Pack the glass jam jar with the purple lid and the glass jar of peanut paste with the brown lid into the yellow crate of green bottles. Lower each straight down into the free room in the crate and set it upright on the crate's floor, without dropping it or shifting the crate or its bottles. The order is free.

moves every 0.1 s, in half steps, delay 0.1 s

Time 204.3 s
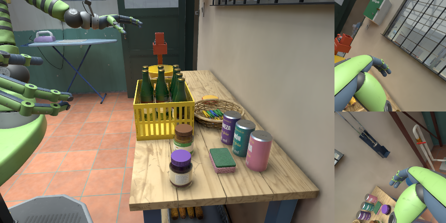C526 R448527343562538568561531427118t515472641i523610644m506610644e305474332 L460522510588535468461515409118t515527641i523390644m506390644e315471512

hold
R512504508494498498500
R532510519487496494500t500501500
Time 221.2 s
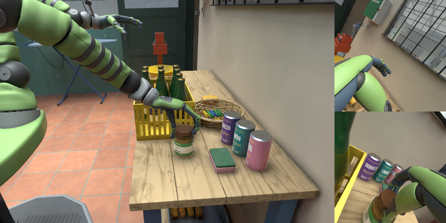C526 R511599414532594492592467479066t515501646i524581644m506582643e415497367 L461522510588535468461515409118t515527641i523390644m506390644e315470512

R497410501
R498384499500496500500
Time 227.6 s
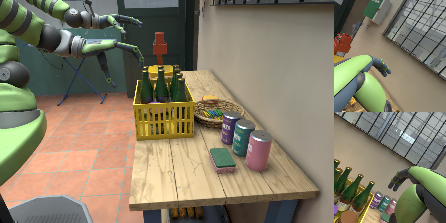C526 R462549425559580511579440513100t515483643i524598644m506598644e365468343 L461522510588535468461515409118t515527641i523390644m506390644e315471512

R456484460501492492500
R477492480
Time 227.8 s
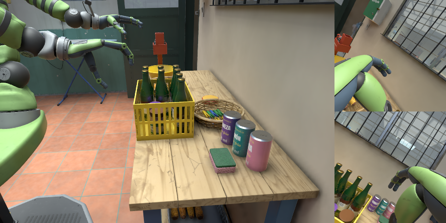C526 R456547420562577514576437516100t515483643i524598644m506598644e359467339 L461522510588535468461515409118t515527641i523390644m506390644e315471512

hold
R499498497500500500500
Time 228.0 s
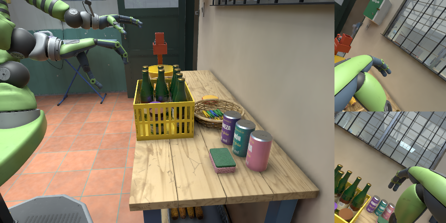C526 R455546419563577514575436517100t515483643i524598644m506598644e357467338 L461522510588535468461515409118t515527641i523390644m506390644e315471512

hold
hold
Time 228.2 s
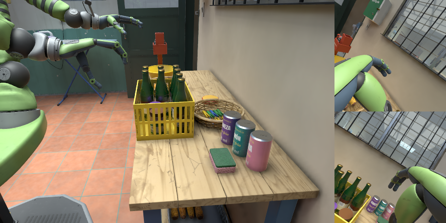C526 R455546419563577514575436517100t515483643i524598644m506598644e357467338 L461522510588535468461515409118t515527641i523390644m506390644e315471512

hold
hold
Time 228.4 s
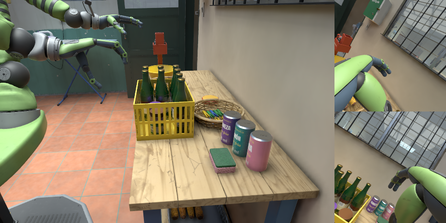C526 R455546418563577514575436517100t515483643i524598644m506598644e357467338 L461522510588535468461515409118t515527641i523390644m506390644e315471512

hold
hold
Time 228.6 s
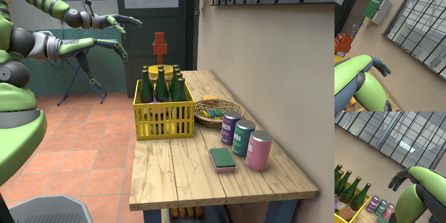C526 R455546419563577514575436517100t515483643i524598644m506598644e357467338 L461522510588535468461515409118t515527641i523390644m506390644e315471512

hold
hold
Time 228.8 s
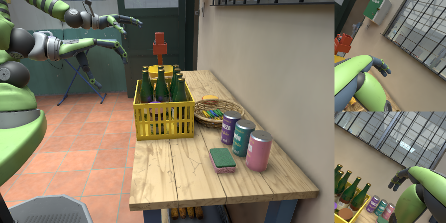C526 R455546419563577514575436517100t515483643i524598644m506598644e357467338 L461522510588535468461515409118t515527641i523390644m506390644e315471512

done
